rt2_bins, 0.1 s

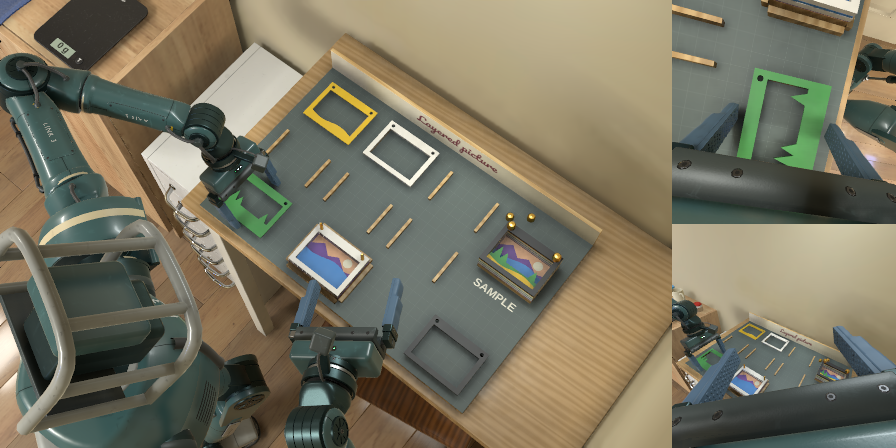R 376 -17 1288, 51 82 -26, 84 -42 34, 110. L 288 332 933, 19 -33 -93, -86 -52 1, 102. Base. Camera 286 -383 2379, 8 39 -92, 94 -32 -5

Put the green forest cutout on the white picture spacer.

0 128 128 128 128 128 128 0 128 128 128 128 128 128 57 128 128 128
